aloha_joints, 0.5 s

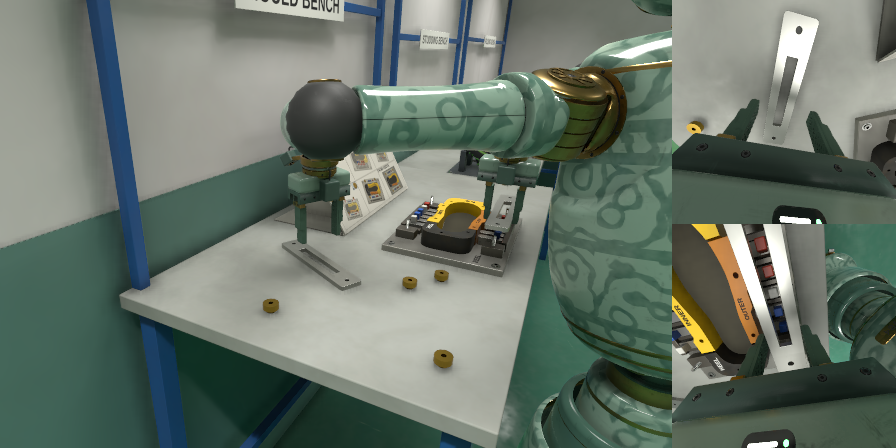R joints 105 -3 -99 109 -118 95 133, 319 78 87, -1 0 -100, -76 -64 1, 46. L joints 120 88 -119 114 -122 96 8, 397 456 69, 0 -1 -100, 20 -98 1, 67. Torso joints 253. Base. Camera -360 749 409, 85 -37 -37, -39 -92 3
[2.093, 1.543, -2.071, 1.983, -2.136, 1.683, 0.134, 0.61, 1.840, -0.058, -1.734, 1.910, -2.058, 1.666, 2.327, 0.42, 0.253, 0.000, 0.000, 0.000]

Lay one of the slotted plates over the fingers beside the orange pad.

[2.065, 1.531, -2.083, 1.969, -2.134, 1.639, 0.161, 0.61, 1.820, -0.061, -1.754, 1.907, -2.077, 1.651, 2.338, 0.33, 0.253, 0.000, 0.000, 0.000]
